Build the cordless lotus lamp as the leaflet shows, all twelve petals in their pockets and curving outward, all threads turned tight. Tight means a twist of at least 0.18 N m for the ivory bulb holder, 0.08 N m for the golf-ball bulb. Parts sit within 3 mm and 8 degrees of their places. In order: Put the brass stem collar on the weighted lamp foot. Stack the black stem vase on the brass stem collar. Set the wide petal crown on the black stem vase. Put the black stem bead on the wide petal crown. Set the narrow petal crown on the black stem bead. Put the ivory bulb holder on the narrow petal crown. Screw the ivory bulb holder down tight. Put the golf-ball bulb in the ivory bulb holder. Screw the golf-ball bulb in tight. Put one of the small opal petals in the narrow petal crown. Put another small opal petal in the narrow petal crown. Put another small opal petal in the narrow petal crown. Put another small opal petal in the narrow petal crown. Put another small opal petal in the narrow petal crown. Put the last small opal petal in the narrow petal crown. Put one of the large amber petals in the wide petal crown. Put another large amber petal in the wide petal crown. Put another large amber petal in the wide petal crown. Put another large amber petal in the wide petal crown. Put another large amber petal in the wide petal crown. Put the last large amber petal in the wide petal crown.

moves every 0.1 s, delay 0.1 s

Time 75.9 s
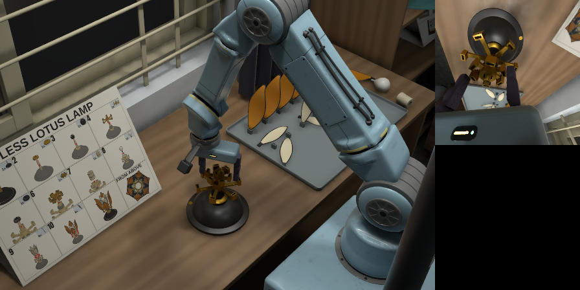C543 R497750499500600501404500528071e525628474

R505470504
R518477512500499500500
R530489519501498501472
R541499528502496502500
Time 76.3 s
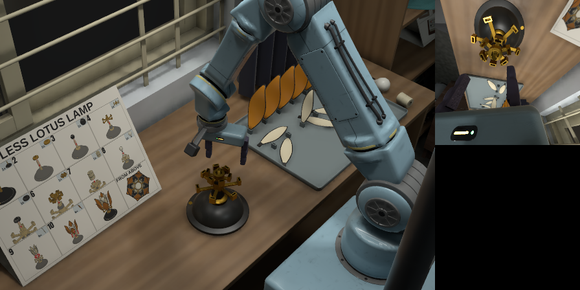C543 R502740503500600501404499526071e534621473

R548502532503493502500
R550504534504492502500
R551505535505491503500
R550506534505490503500
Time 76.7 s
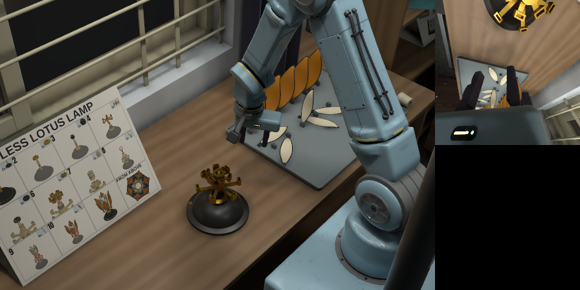C543 R523741517495600506401495516043e547618482

R550507534505490502500
R550508534505491502500
R551509535506491502500
R551509535506491502500
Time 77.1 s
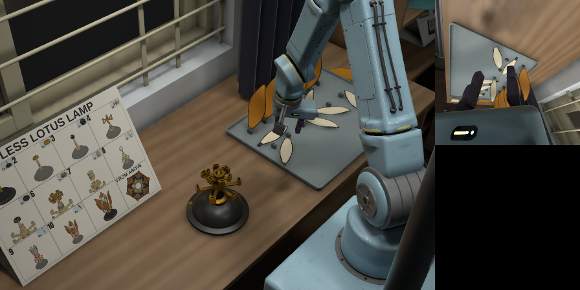C543 R546745532490599512400490500043e564620495

R550508534506491502500
R550508534506491502500
R551509535506491501500
R551509535506491501500
